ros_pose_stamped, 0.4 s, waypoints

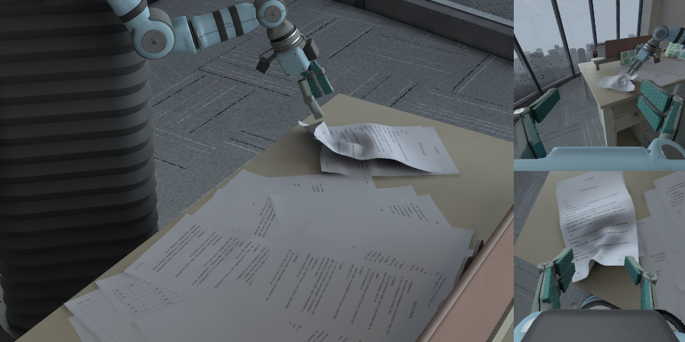R 538 -240 870, 47 -11 -88, -35 -93 -8, 84. L 534 248 1003, 45 -89 -7, -89 -44 -11, 120. Camera 47 -1813 1685, 19 83 -52, 98 -21 2
right_pose: {position: {x: 0.5377, y: -0.2400, z: 0.8699}, orientation: {x: 0.951, y: -0.184, z: 0.249, w: 0.008}}
right_gripper: {position: 0.0839}
left_pose: {position: {x: 0.5342, y: 0.2479, z: 1.0027}, orientation: {x: 0.602, y: -0.417, z: 0.599, w: 0.326}}
left_gripper: {position: 0.1200}

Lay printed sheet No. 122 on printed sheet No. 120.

right_pose: {position: {x: 0.5502, y: -0.2381, z: 0.8081}, orientation: {x: 0.956, y: -0.140, z: 0.259, w: 0.002}}
left_pose: {position: {x: 0.5341, y: 0.2474, z: 1.0028}, orientation: {x: 0.601, y: -0.417, z: 0.599, w: 0.326}}
